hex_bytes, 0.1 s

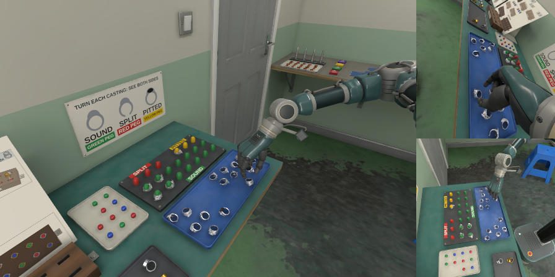R 144 502 564, 1 100 0, -90 1 -44, 18, tips 15 24 125, 15 70 126, 6 44 74, -10 40 66, -21 39 60. Base. Camera 550, 1 55 84, 100 -1 0

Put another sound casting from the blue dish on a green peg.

7FB802849800800800CEA800800800800800800800800800800800800800800800800800800
